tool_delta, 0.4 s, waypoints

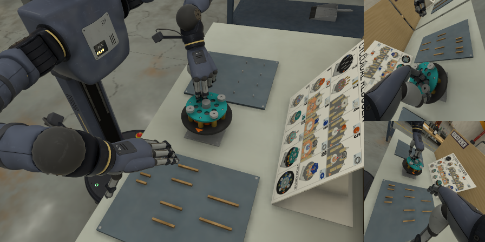R -140 514 331, 0 100 0, 78 0 63, 96, tips 15 -26 115, 21 119 115, 4 121 117, -12 121 113, -28 117 92. L -4 594 671, 0 100 1, -27 -1 96, 17, tips 15 -31 124, 24 -63 125, 6 -62 125, -10 -40 59, -21 -40 53. Base. Camera 707, -7 73 68, 100 9 0

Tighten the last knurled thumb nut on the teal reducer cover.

R500500500t500500500m500500500l500500500 L501499499501500575486t500487496i499506498m500505498r500499498l500499498 B500500500
